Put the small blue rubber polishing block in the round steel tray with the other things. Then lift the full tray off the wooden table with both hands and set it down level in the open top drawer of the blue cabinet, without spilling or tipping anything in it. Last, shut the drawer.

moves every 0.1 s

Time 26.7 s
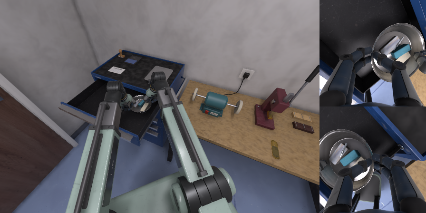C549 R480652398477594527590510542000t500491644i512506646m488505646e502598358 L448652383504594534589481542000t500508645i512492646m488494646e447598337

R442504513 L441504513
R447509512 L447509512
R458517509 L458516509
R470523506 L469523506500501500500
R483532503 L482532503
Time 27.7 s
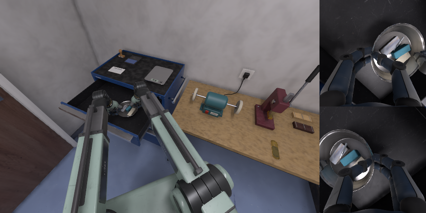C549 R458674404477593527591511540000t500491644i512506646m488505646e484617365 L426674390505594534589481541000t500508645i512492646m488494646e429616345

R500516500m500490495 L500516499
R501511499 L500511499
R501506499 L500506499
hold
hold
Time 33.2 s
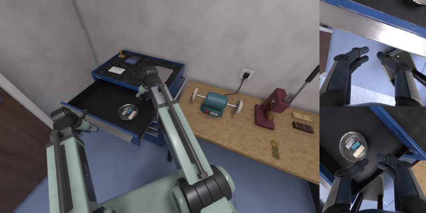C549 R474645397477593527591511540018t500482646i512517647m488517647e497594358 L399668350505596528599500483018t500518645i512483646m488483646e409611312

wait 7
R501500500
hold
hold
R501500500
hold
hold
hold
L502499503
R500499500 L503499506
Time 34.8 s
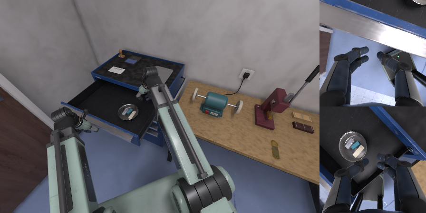C549 R474646397477593527591511540018t500482646i512517647m488517647e498594358 L399668351505596528599500483018t500518645i512483646m488483646e409611312

L505500510
L507500513499499500500
L508500515
L509499518
L511499523502500499500
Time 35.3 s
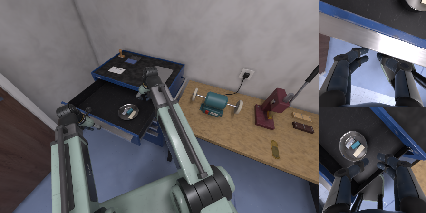C549 R473644395477593527591511541018t500482646i512517647m488517647e496592356 L400667353504596526599500484018t500518645i512483646m488483646e410609315

L514499531m500500501
L518499538503500499500
L521499545
L523499550503500500500t500501501
L525500553504500499500i500501501
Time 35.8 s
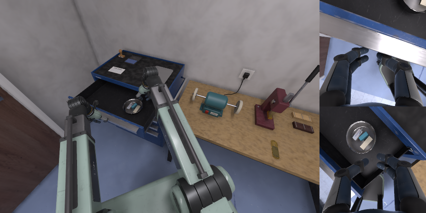C549 R473644395477593527591511541018t500482646i512517647m488517647e496592356 L407667368505596529599500484018t500518645i512483646m488483647e414610328

L525500554504500499500
L525500554504500499500
L525500555
L526500555503500499500
L526500555504500499500
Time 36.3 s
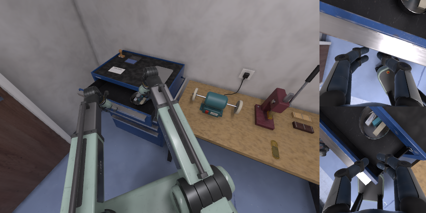C549 R473644395477593527591511541018t500482646i512517647m488517647e496592356 L417667390506594533599500484018t500518646i512483647m488483647e421610347

L525500554
L525500554504500500500i500500499
L524500552503500500500
L523500549504500500500
L520500544i500499500
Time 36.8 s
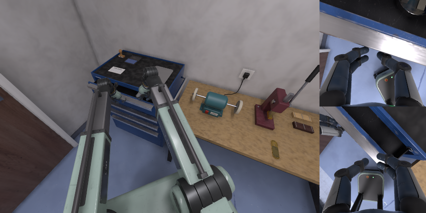C549 R473644395477593527591511541018t500482646i512517647m488517647e496592356 L427667412506593537599500484018t500518646i512483646m488483647e428611365

L517500536503500499500
L513500529
L510500521
L506500514t500500499
L504500508
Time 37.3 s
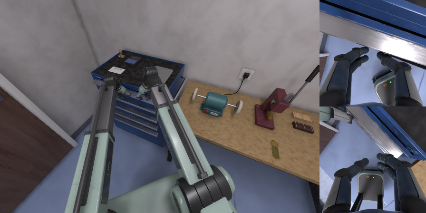C549 R473644395477593527591511541018t500482646i512517647m488517647e496592356 L432667423507592539599500484018t500518646i512483646m488483647e431612375

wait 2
L500499501
Lt500500501
hold
L500499501
L501499503
L502499505
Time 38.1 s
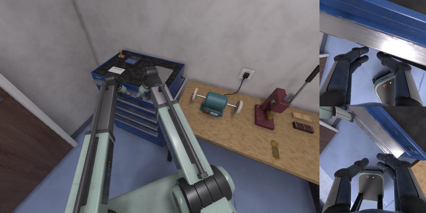C549 R473644395477593527591511541018t500482646i512517647m488517647e496592356 L432667424507592539599500484018t500518646i512483646m488483647e432612376

L503499507t500501500
L504499508
L503499507
L503499507
L503499507
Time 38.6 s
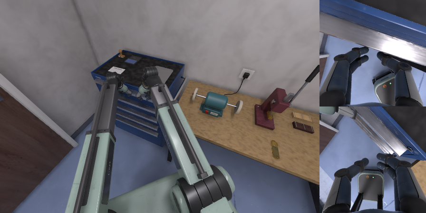C549 R473644395477593527591511541018t500482646i512517647m488517647e496592356 L433667427507592539599500484018t500518645i512483646m488483647e433612379

L504499508
L500499500
Li500501500
hold
hold
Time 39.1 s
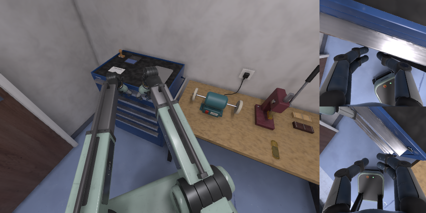C549 R474646397477593527591511540018t500482646i512517647m488517647e497594358 L435669429507592539599500483018t500518645i512483647m488483647e434613381

hold
hold
Rt500490500i500510500m500510500 L498499497t500512500i500489500m500489499
Rt500478500i500522500m500522500 L496499491t500525500i500475500m500477500
Rt500478500i500522500m500522500 L491498481t500530499i500473499
L487495472t500521499i500484500
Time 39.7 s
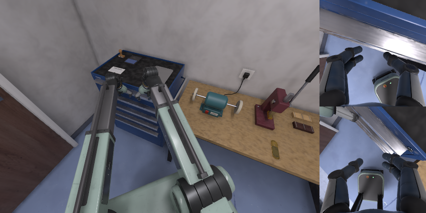C549 R474646397477593527591511540044t500469646i512530647m488530647e497594358 L434669428507592539599500483047t500534646i512468647m488469647e433613378

L483488463t500505500i500495500
L481482458t500497500i500501500
L481478459t500495501
L484478464500500500500
L488482474
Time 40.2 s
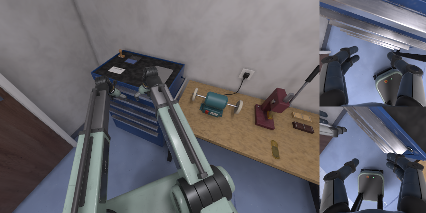C549 R473644395477593527591511541064t500459646i512540647m488540647e496592356 L425661409507592540599500484065t500542646i512459646m488460647e426606360

L493487483t500499500
L496493491
hold
hold
hold
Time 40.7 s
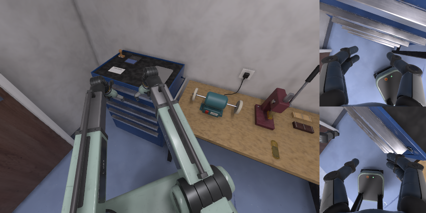C549 R473644395477593527591511541064t500459646i512540647m488540647e496592356 L423657404507592539599500484065t500542646i512459646m488460647e425604356

hold
hold
hold
hold
hold
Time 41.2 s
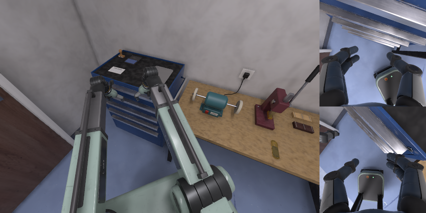C549 R473644395477593527591511541064t500459646i512540647m488540647e496592356 L423657404507592539599500484065t500542646i512459646m488460647e425603356

hold
hold
hold
hold
hold
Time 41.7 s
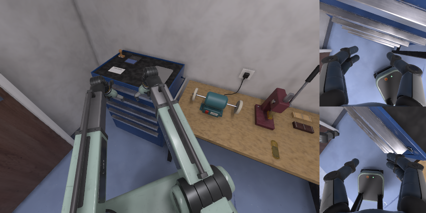C549 R473644395477593527591511541064t500459646i512540647m488540647e496592356 L423657404507592539599500484065t500542646i512459646m488460647e425603356

done
